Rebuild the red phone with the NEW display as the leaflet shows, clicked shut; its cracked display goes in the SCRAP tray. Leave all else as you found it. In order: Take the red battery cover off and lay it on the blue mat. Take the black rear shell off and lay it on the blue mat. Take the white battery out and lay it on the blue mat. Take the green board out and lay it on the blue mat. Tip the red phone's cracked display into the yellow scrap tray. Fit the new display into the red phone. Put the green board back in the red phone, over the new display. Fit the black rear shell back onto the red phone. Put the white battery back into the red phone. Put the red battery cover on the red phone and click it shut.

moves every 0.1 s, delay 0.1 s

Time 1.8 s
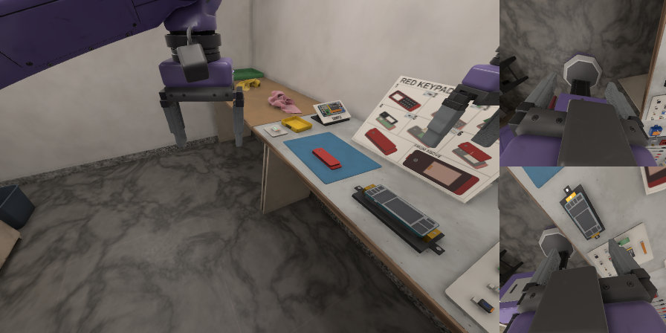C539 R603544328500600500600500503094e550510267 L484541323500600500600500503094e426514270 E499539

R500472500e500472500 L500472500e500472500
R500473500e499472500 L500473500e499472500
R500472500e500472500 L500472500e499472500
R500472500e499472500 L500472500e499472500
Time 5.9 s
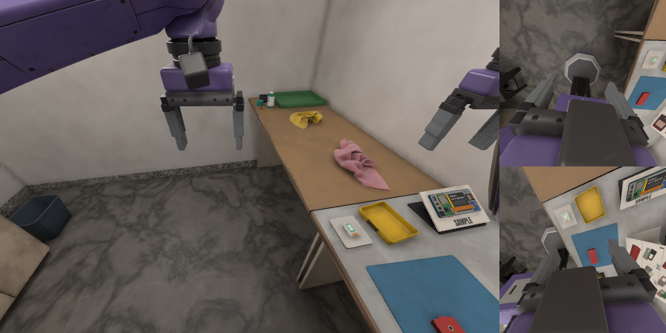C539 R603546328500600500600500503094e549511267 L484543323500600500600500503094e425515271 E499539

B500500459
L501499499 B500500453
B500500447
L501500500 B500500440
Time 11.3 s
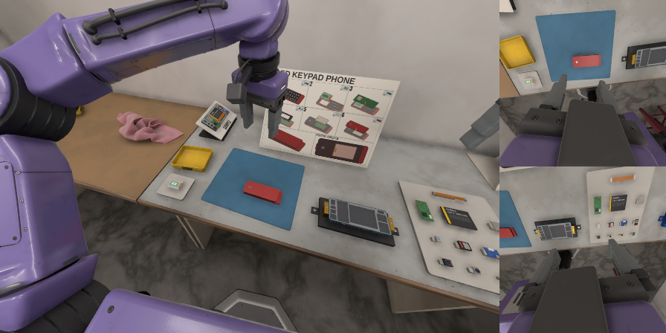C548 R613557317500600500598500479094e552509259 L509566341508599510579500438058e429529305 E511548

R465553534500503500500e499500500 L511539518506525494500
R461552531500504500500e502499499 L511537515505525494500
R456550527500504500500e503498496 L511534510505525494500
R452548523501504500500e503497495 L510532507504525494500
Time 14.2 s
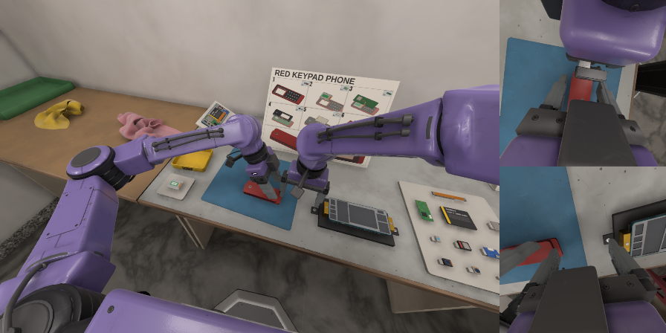C548 R540620326502600499594498466094e557511264 L523616332545588483466500406058e418576317 E511548

R499518499499500497500e496508512
R500513499499500497500e500507510
R501515499498500497500e501507511
Re497507509
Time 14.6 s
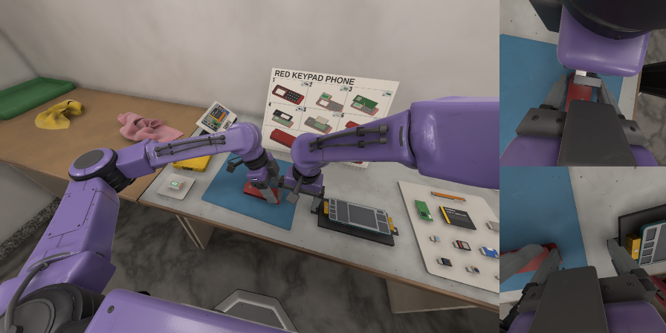C548 R540622327503600500594497466093e558513268 L523618332545588484466500406058e418577318 E511548

R501515499 L500501503
hold
hold
hold
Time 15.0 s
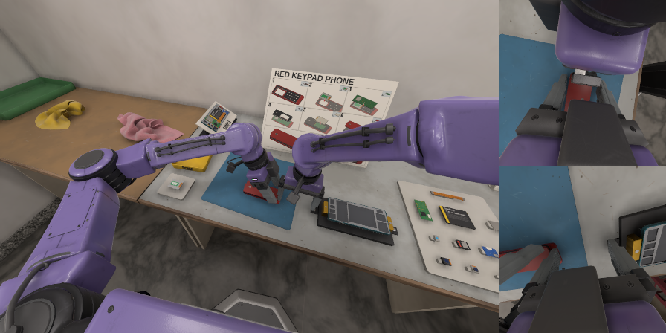C548 R540622327501600500594499466093e559513268 L523618332545588484466500406058e418577318 E511548

L500501503
L500501504
L500502505
hold
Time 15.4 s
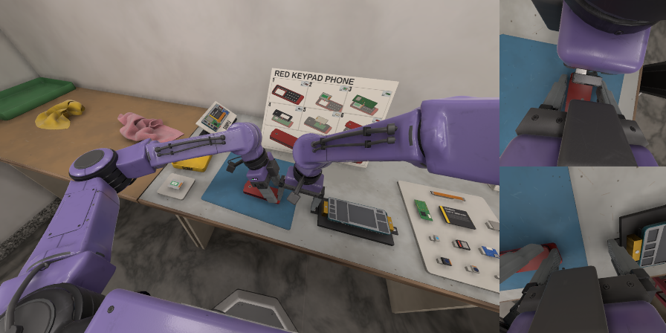C548 R540622327501600500594499466093e559513268 L524618333545588484466501406058e418577318 E511548

hold
hold
L501505502
L503508501499500501500e504507501
L503508501e504507501
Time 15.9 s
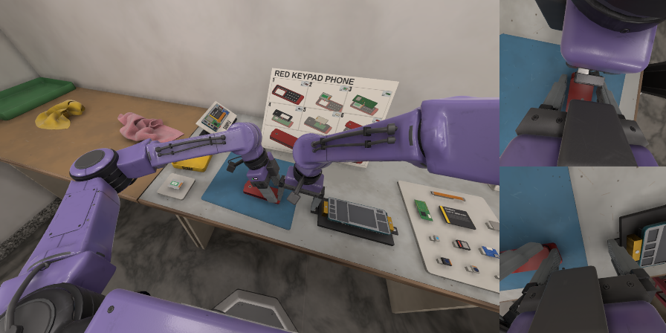C548 R540622327501600500594499466093e559513268 L524619333545588484466500406058e419578318 E511548

Le504505501
hold
hold
hold
L500501503499500500460
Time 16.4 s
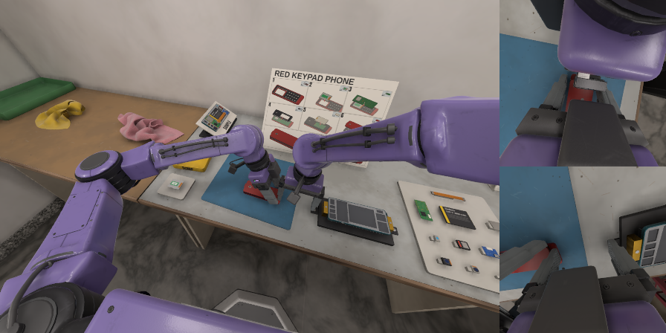C548 R540623327501600500594499466093e559513268 L524620333544588484466500406058e420579319 E511548

L500501503499500500460
L500501503500500500460
L500501503500499499490
L500501503500499499490
L500501503500499500490
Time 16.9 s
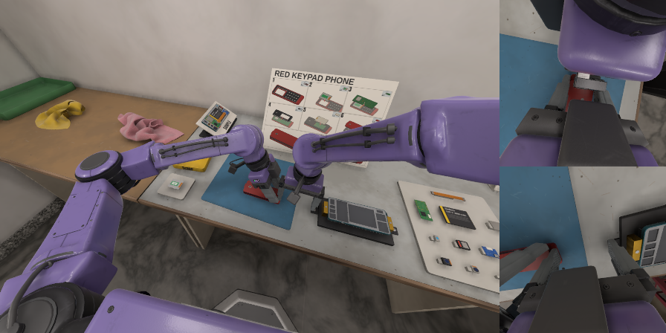C548 R540623327501600500594499466093e559513268 L524620333545588483466499406047e420579319 E511548

L500500503
L500497503
L500493503
L500490503
L499491502
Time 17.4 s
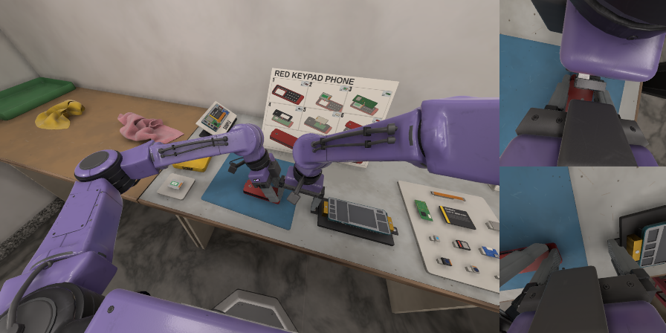C548 R540623327501600500594499466093e559513268 L524618333545588484467500406047e420578319 E511548

hold
R501514499497500494500 L500499502
hold
hold
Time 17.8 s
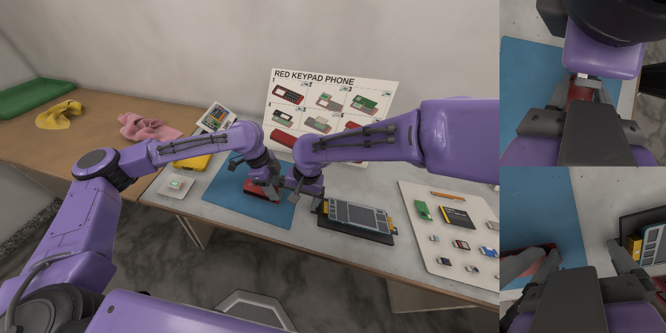C548 R540622327501600500594499466093e559513268 L524616333545588484467500406047e420577319 E511548

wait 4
L500503502
hold
hold
hold
L499501503
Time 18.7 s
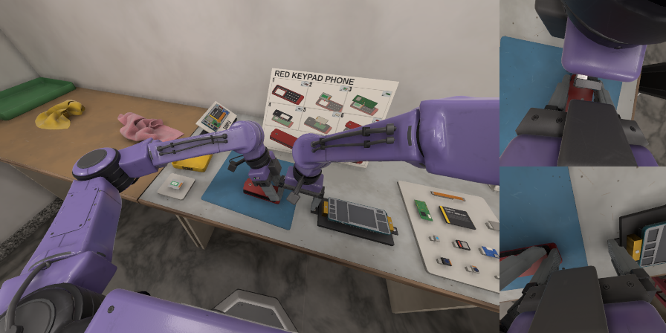C548 R540622327501600500594499466093e559513268 L525617332545588484467500406047e420577319 E511548

hold
hold
L489498506
L479496512
L468494523
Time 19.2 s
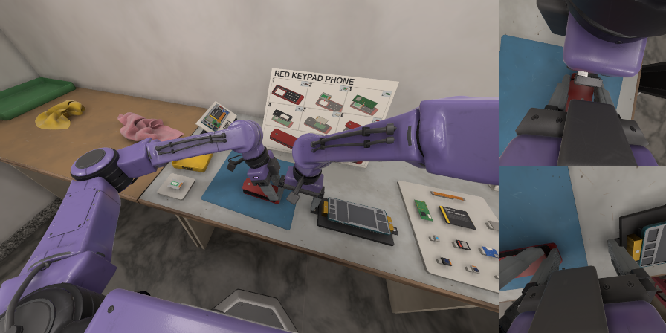C548 R539622327501600500594499466093e559513268 L521616334545588484467500406047e417576318 E511548

L463495535500501500500e481501492
L464498545
L467502552
L470507554
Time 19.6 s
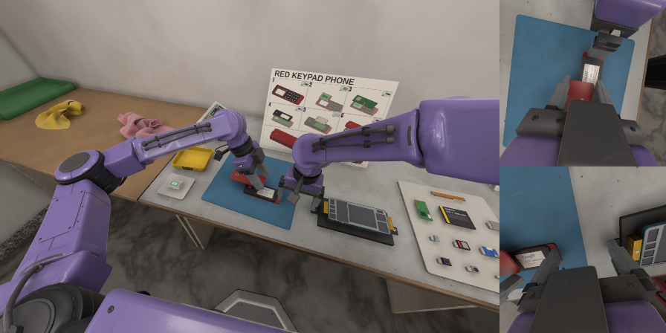C548 R540623327501600500594499466093e559513268 L511614345545588484466500406047e412577316 E511548

L474511551
L481518538
L488522525e502511500
L494521513
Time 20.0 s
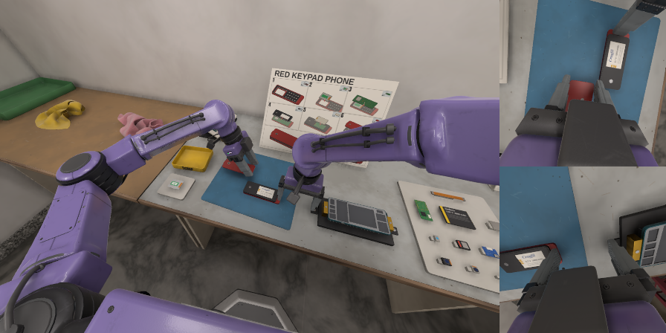C548 R540622327501600500594499466093e559513268 L503619358545588484466500406047e413578316 E511548

L498516507
L499510504
hold
L500503502
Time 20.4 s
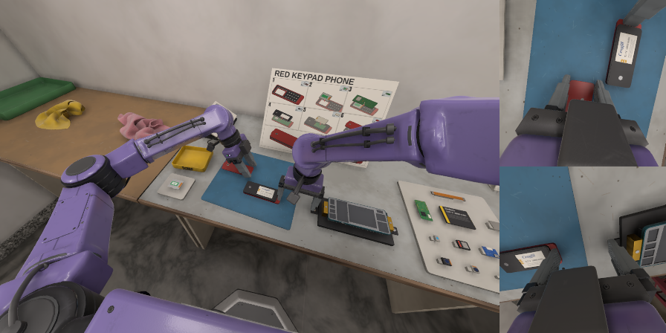C548 R540622327501600500594499466093e559513268 L503622359545588484466500406047e413580316 E511548

hold
hold
L500502502500500500510
hold
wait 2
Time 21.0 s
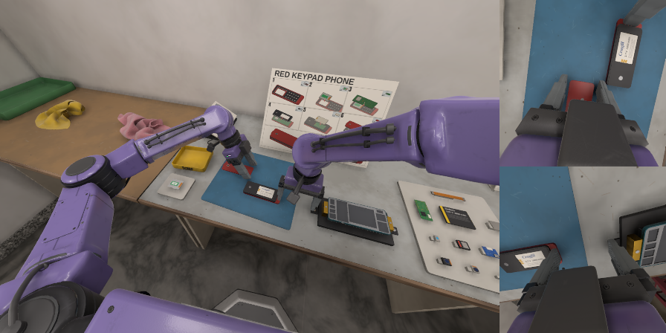C548 R540622327501600500594499466093e559513268 L503622359545588484466500406057e413580316 E511548

R501509499498500495500 L500500503
R501501499498500496500 L500496503
R500492500499500498500 L500489500500500502500
R500485500500500499500 L499480495501500504500
R494482502501500500500 L499478487503500509500
